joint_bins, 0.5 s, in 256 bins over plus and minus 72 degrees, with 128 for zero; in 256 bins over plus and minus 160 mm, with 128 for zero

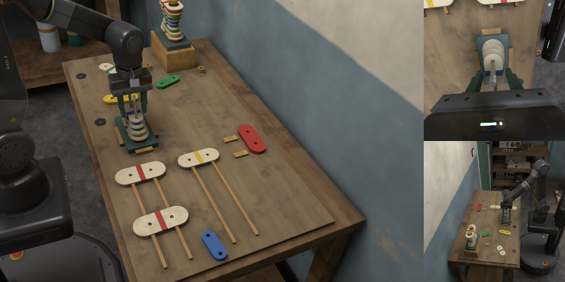R joints -26 17 108 0 55 -67, 399 92 104, 0 0 -100, -100 -5 0, 52. Torso joints 372. Camera 250 -843 823, 29 69 -67, 93 -36 4

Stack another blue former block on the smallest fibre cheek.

136 123 124 128 137 120 120 128
